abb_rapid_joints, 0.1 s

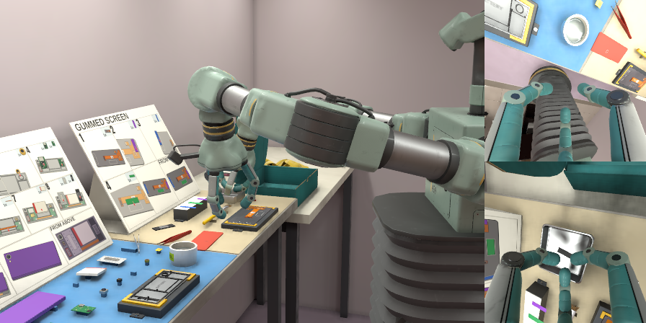R joints 93 58 -90 90 -140 101 38, 588 -436 28, 30 -22 -93, -75 54 -37, 19, tips 0 -17 133, 15 8 133, -15 8 133. L joints 107 27 -93 81 -98 106 -29, 536 86 138, -7 -25 -97, 64 -76 14, 46, tips 0 31 147, 27 -15 147, -27 -15 146. Torso joints 251. Camera 416 1206 458, 8 -98 -20, -100 -8 -1
T_ROB_R: MoveAbsJ [93.2,57.5,-90.4,90.4,-140.4,101.3,37.9], vmax, fine, tool0;
T_ROB_R: g_MoveTo 18.6;
T_ROB_R: Set_thumb [0.0,-17.2,132.7];
T_ROB_R: Set_index [15.2,8.4,132.7];
T_ROB_R: Set_middle [-15.3,8.2,132.6];
T_ROB_L: MoveAbsJ [107.4,26.5,-92.9,80.8,-97.6,106.3,-29.1], vmax, fine, tool0;
T_ROB_L: g_MoveTo 45.7;
T_ROB_L: Set_thumb [0.0,30.8,146.9];
T_ROB_L: Set_index [26.7,-15.5,146.7];
T_ROB_L: Set_middle [-26.8,-15.1,146.3];
Set_torso [250.7];

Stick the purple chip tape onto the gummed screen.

T_ROB_R: MoveAbsJ [95.1,55.9,-90.5,89.7,-140.1,103.1,36.7], vmax, fine, tool0;
T_ROB_R: g_MoveTo 18.5;
T_ROB_R: Set_thumb [0.0,-17.3,132.8];
T_ROB_R: Set_index [15.2,8.3,132.8];
T_ROB_R: Set_middle [-15.8,8.6,132.2];
T_ROB_L: g_MoveTo 45.6;
T_ROB_L: Set_thumb [0.0,30.5,146.4];
T_ROB_L: Set_index [27.0,-15.5,146.4];
T_ROB_L: Set_middle [-26.8,-15.0,146.4];
